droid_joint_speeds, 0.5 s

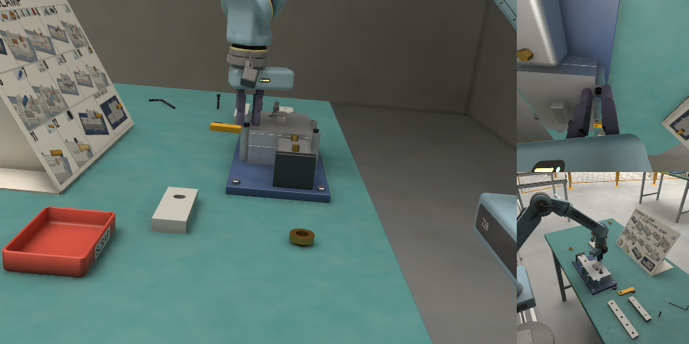R joints -2 40 -16 90 -4 61 37, 616 -81 89, 0 0 -100, 95 31 0, 16. Torso joints 507. Base. Camera 571 902 317, 1 -95 -31, -100 -4 8

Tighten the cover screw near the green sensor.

[0.37, -0.06, 0.59, 0.06, -0.44, -0.07, -1.82, 0.78, 0.000, 0.000, 0.000, 0.000]
